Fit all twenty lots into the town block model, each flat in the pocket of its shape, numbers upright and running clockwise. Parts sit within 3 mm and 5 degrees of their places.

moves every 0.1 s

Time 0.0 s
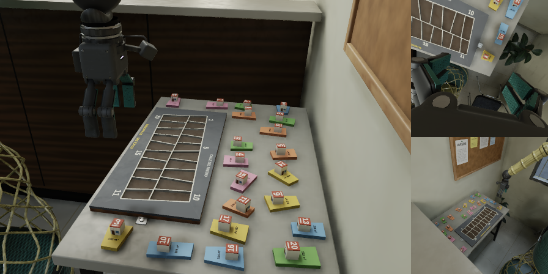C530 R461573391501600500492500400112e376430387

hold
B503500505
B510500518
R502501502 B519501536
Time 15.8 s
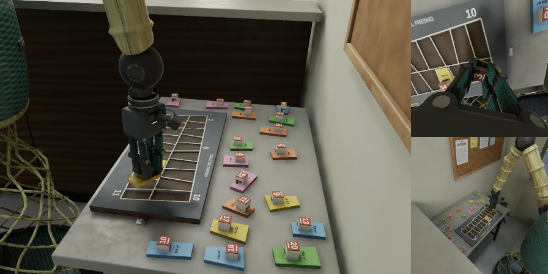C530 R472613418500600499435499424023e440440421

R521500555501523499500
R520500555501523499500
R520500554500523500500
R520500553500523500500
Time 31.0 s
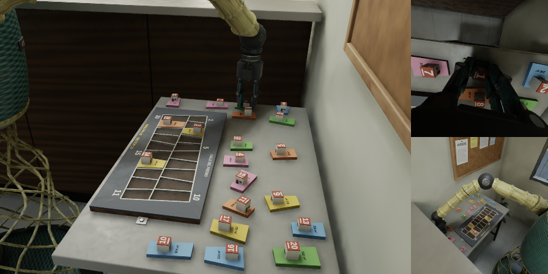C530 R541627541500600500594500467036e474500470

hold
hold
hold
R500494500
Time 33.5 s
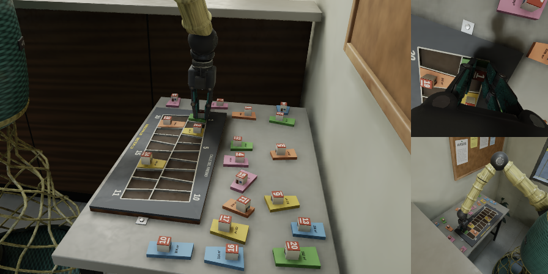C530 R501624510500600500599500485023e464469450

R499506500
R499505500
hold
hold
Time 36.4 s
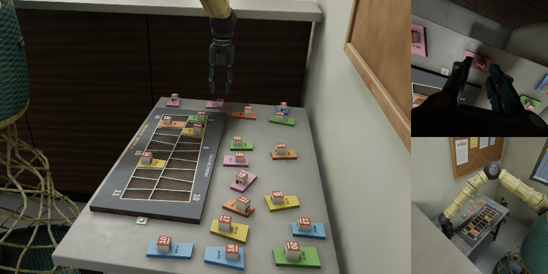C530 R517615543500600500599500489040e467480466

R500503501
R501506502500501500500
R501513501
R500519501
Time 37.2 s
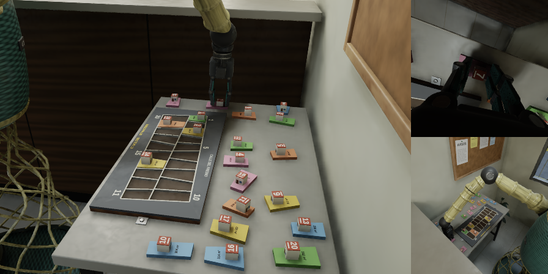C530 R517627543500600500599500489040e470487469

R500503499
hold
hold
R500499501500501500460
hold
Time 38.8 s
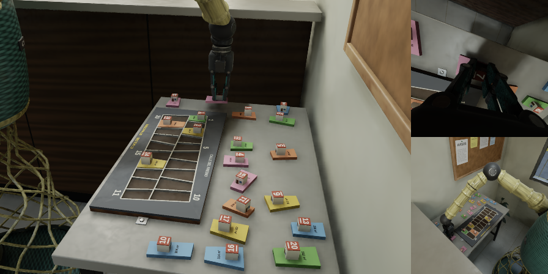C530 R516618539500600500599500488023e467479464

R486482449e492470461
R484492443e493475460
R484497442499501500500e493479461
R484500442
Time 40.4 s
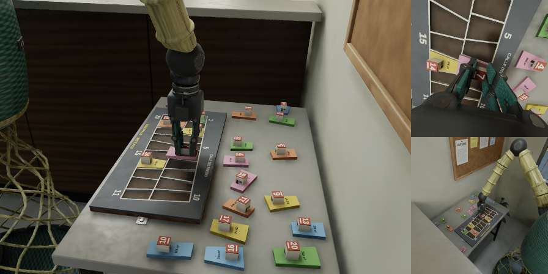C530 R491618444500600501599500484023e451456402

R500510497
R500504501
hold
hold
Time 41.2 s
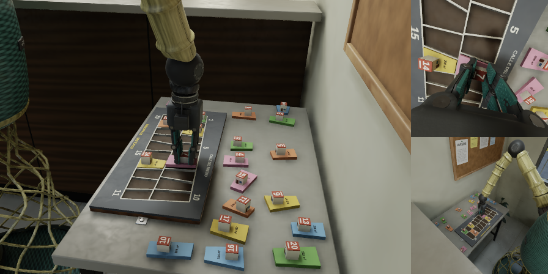C530 R491623442500600500599500484023e453458403

R500507500
R500506501
R500503501
R500501500
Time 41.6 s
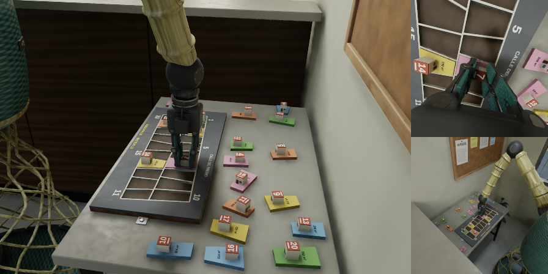C530 R491625443500600500599500484023e455459405

hold
hold
R500501500500500500517
hold
hold
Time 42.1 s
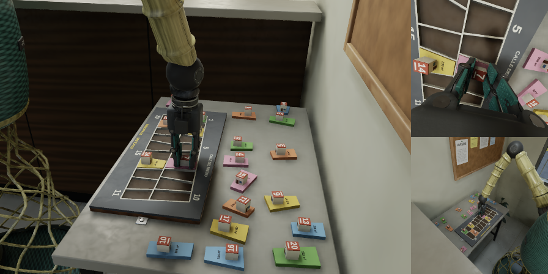C530 R491625442500600500599500484037e455460405

hold
hold
hold
R499494500
R500486500
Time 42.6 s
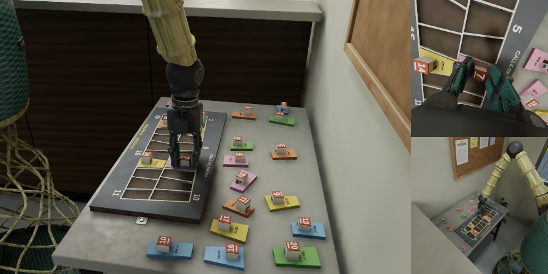C530 R491625442500600500599500484040e454459404

R501476500
R503472498
R514479492500498500500
R527489484500496500500
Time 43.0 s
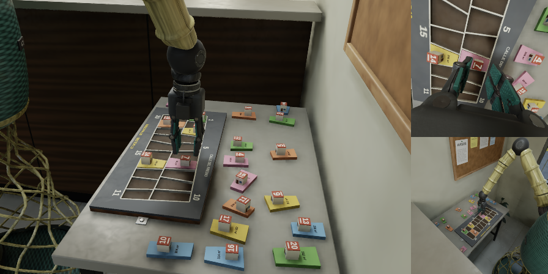C530 R493614441500600500599500485040e448455397

R540497475500495500500e501521464
R548501468500495500500e505528463
R551502466500494500500e507530468
R551502467500494500500e508530474
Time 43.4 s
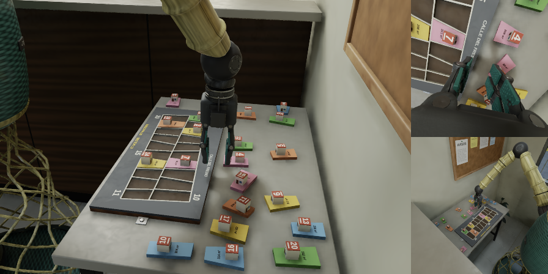C530 R513613428500600501600501494040e450466381

R552502468499494499500e509530479
R551502468499494499500e510529484
R549502469500494499500
R545502472500494499500
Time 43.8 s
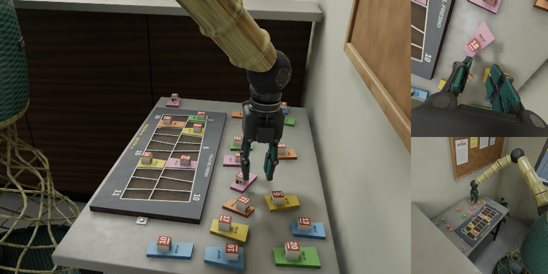C530 R536614414499600500600501503040e454479373

R532501480
R517501490499498499500
R506499497
R501499501
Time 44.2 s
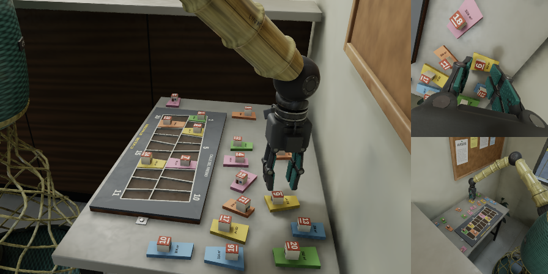C530 R545615408499600500600501507040e457485372

R500499501500500499500
hold
R499500501
R499502502
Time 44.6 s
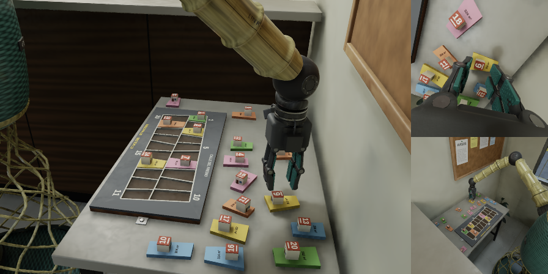C530 R545615408500600500600500507040e457485372

R499506502
R499513502
R499518502
R500520501
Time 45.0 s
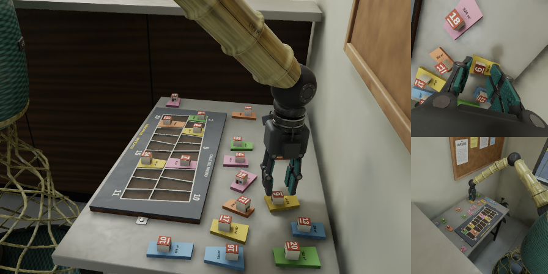C530 R545619408500600500600500507040e459487373

R500519500
R500513500
R499508501
hold
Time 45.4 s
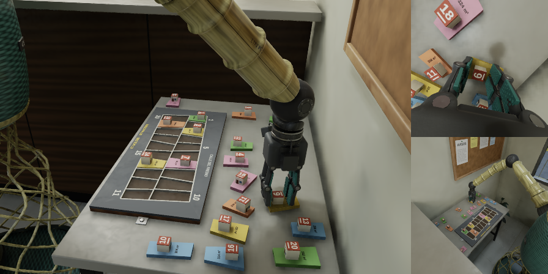C530 R545627408500600500600500507040e461491374

hold
R500499500500500500460
hold
hold
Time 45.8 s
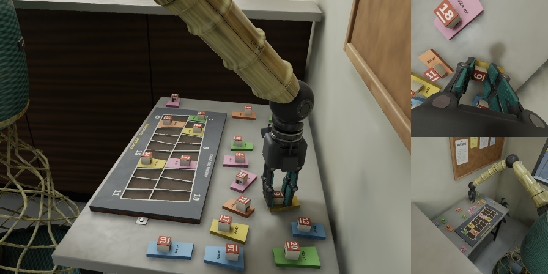C530 R545627408500600500600500507024e461491374

hold
hold
hold
R499494501
R499486501500501500500e495494496
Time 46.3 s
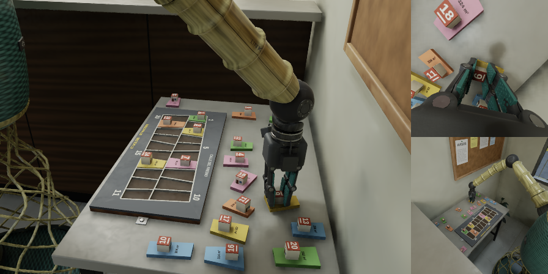C530 R545626408500600500600500507023e461490374

R496475504500507500500e491484497
R491469508500516500500e489475503
R486473514499527500500e491469514
R481482518499536500500
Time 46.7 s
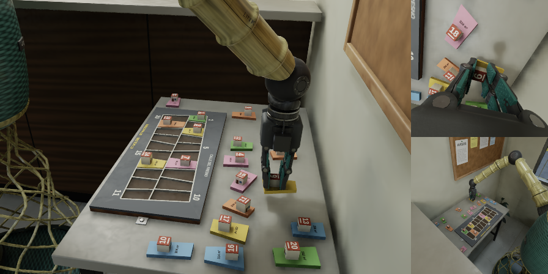C530 R541615411501600500599499483023e457480376

R479491520500541500500
R478497520500542501500
R477500520500542501500
R478499520500542500500
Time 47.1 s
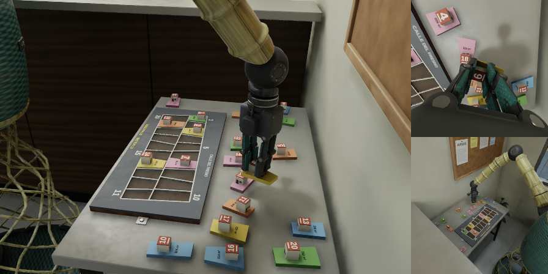C530 R532613420500600500569500428023e456468391

R477499520500542500500
R477499520499542501500
R477499520499542501500e498482542
R478499520500542500500e497484541
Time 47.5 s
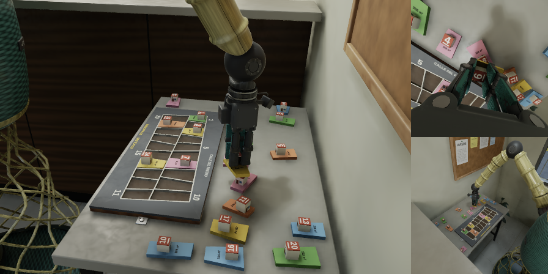C530 R523613427500600500519500402023e455458410

R478499519500542500500e496485543
R478499520500542501500
R478500521500542501500
R477500519499542500500
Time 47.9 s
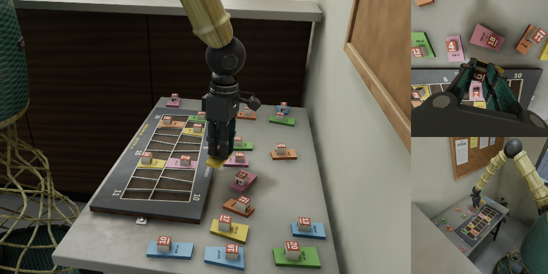C530 R513613436500600500456500410023e453452429

R477499519499542500500
R478499520500542500500
R478500520500542500500
R478500519500541500500
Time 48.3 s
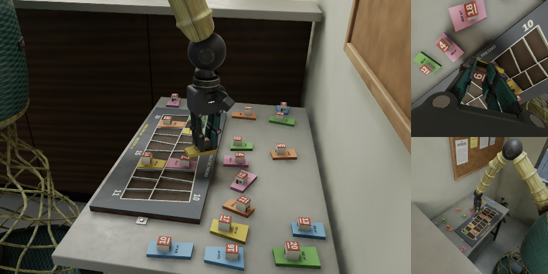C530 R502613445500600500407500463023e449449448

R479501518500539500500
R481505516500535501500
R487513511500524501500
R494519506500512500500
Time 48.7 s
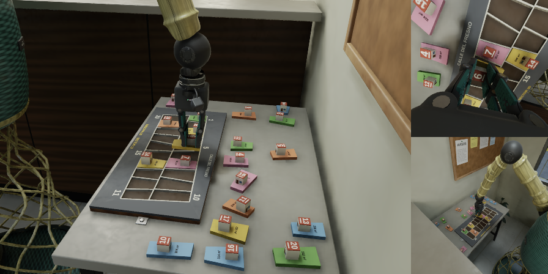C530 R495615452500600500400500510023e446449462

R498517502
R499510500
R499504500
R500501500500500500500
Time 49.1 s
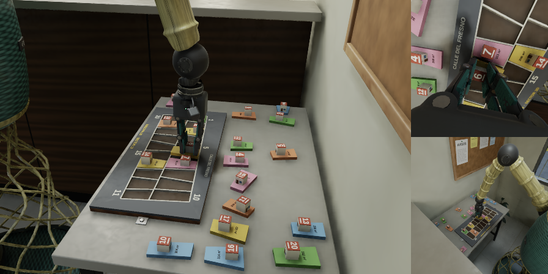C530 R494621452500600500401500516023e450453461

R500500500
hold
hold
hold
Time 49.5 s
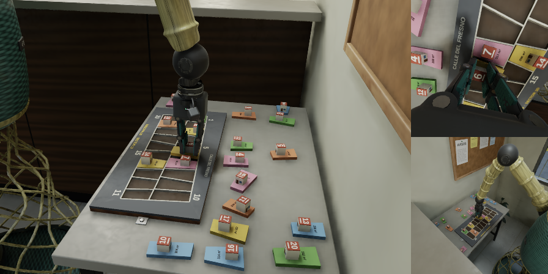C530 R494621452500600500401500516023e450453461

R499502500500500499500
R498505500
R498506500501500499500
R499507501
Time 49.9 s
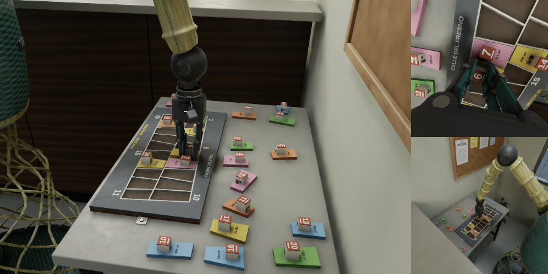C530 R493623452501600500401501516023e451454460

R500506501
R500505500
hold
hold
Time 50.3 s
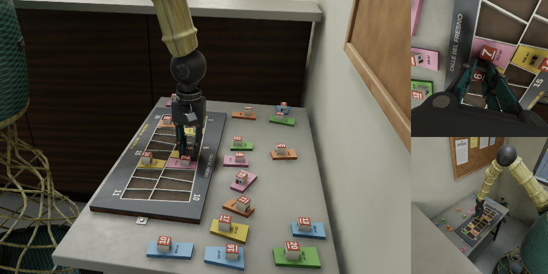C530 R493625452501600501401501516023e452455459

R500502500500500500517
hold
R500501500
hold
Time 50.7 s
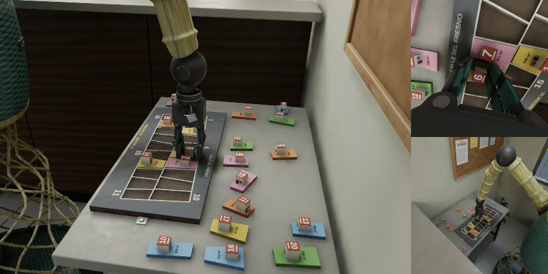C530 R493625452501600501401501516040e452455459

hold
hold
hold
R500494500
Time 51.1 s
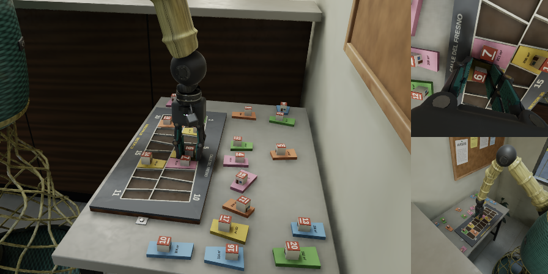C530 R493625452501600501401501516040e452455459

R500486500
R501476501e485483502
R504471501e481481504
R516478502500498500500e489491507
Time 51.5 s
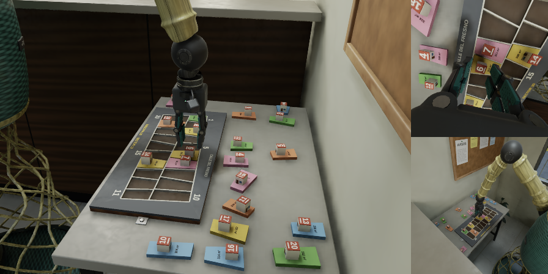C530 R495615453502600501401501516040e446449460

R531489504500497501500e501504508
R547497505499496501500e512515508
R557501506499495500500e518522508
R560502507500495500500
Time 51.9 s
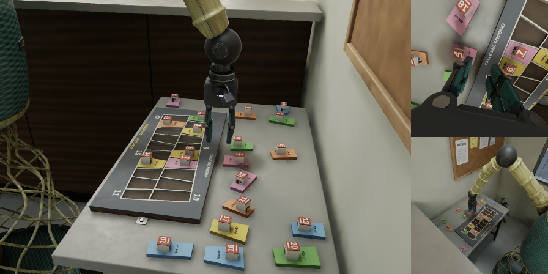C530 R513613455500600500401500510040e450454464

R560502508500495500500
R561503507500495500500
R561503507500495499500
R558503507500495499500
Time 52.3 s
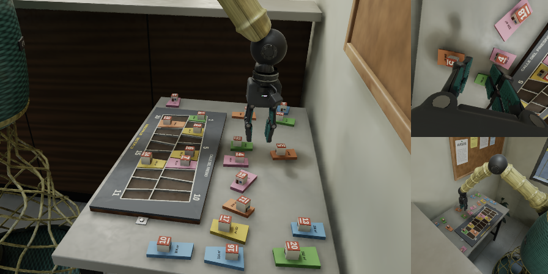C530 R543614459499600500400499502040e460468465

R552502506500496499500
R537501504500497499500
R520501502
R507500501
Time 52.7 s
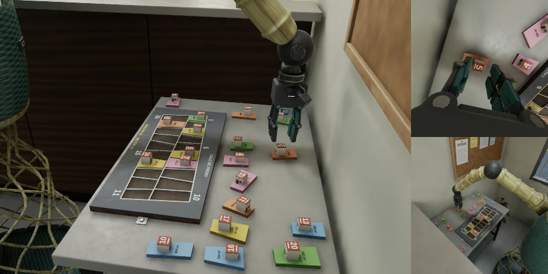C530 R557615460499600500400499498040e467478465

hold
hold
hold
R500503500
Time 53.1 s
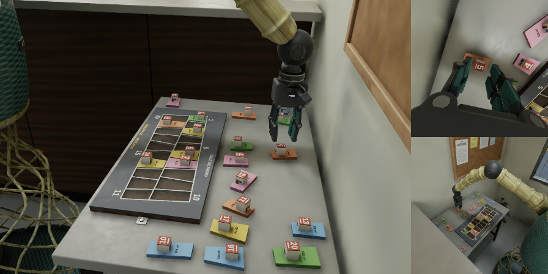C530 R557615460500600500400500498040e467479465

R500506500
R500513500
R499519499500501500500
R499522499
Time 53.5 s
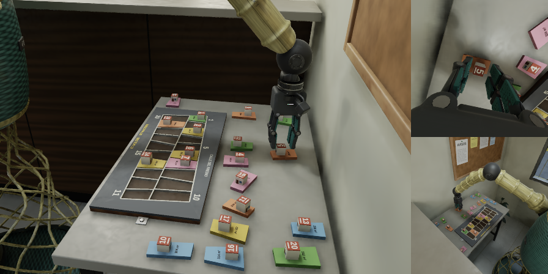C530 R557620460500600500400500499040e469482465

R500520500
R500514501
R500507501
hold
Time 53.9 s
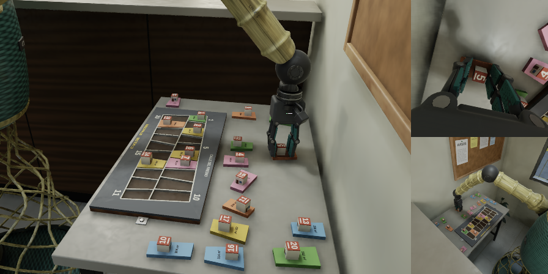C530 R557627460500600500400500499040e471486465

R499501500
R500500500500500500460
R500500500
hold
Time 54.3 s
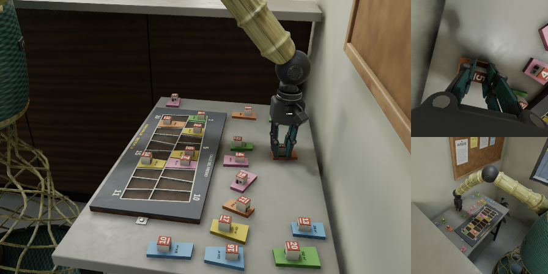C530 R557627460500600500400500499023e471487465

R499500500
hold
hold
R500494500
R499487500500498500500
